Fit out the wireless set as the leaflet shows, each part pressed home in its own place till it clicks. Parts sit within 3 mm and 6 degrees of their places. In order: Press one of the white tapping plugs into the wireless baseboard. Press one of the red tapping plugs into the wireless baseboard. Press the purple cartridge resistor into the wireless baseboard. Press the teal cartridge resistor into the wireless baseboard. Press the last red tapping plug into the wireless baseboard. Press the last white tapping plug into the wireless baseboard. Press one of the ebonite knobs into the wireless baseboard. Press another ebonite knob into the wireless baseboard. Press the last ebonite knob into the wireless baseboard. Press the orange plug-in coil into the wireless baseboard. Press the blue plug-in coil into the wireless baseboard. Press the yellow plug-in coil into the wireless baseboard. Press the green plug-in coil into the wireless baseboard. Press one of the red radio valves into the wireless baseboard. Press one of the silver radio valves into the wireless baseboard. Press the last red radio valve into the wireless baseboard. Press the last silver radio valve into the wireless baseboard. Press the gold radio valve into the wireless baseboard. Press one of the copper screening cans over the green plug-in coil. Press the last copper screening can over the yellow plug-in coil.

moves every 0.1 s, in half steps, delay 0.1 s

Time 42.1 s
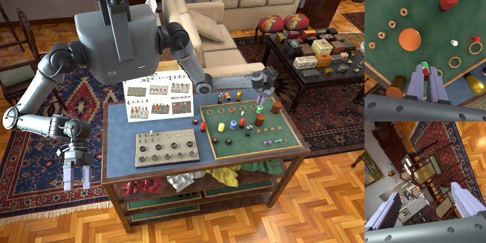C549 R409706352509547412523585548094e323704433 L619767522500600500424500566012e531728521

L467498397500506500500
L462500399500508500500
L456502402499508501500
L453504405497508500500
L447504407497508500500
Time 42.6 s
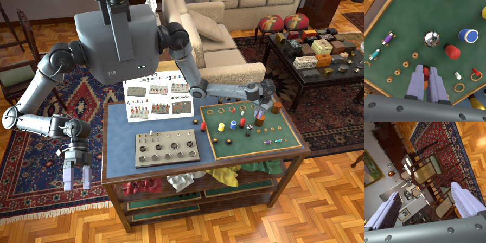C549 R409706352509547412523585548094e323703433 L609767494500600500429500571012e524731515

L441504410500508500500
L437504414500508500500
L432504418499508501500
L427502421499508501500
L422504425500508500500
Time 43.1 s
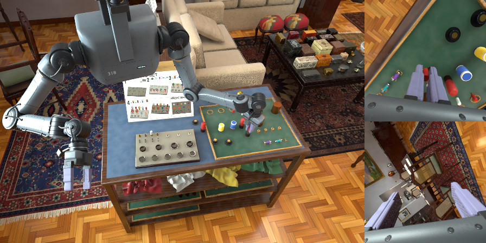C549 R409706352509547412523585548094e323703433 L592768469500600500435500576012e516733513

L418504432500508500500
L416504436499510501500
L412504440499510501500
L409504445499508501500
L404504452501508501500
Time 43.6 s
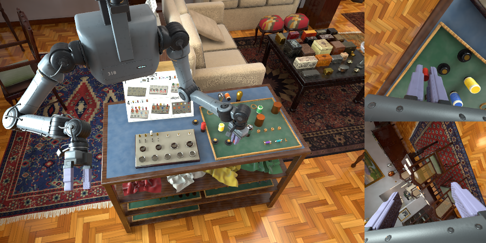C549 R409706352509547412523585548094e323703433 L569769451500600500441501581012e509735514

L401504458501510501500
L399502465499510501500
L396504473499510501500
L395504480499510501500
L394504486500510500500
